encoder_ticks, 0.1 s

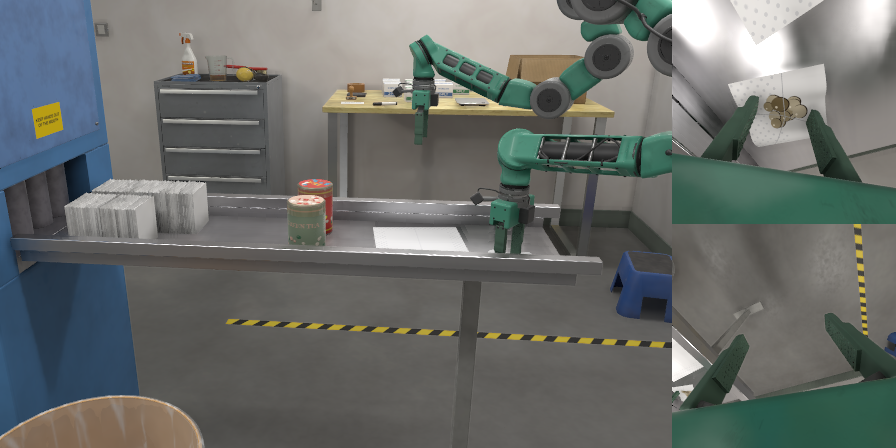R joints 14 -28 63 77 122 145 108, 399 -338 1014, 0 0 -100, 0 -100 0, 104. L joints -31 -58 17 124 150 100 152, 133 155 849, 0 -1 -100, -47 -88 1, 64. Torso joints 425. Base. Camera 177 1480 1375, 24 -91 -33, -97 -26 0
2211,1733,2760,2920,3435,3703,3272,104,1698,1390,2244,3455,3751,3183,3775,64,425,0,0,2048

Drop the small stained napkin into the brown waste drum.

2211,1733,2760,2920,3435,3702,3272,104,1697,1394,2240,3448,3756,3173,3780,64,425,0,0,2048
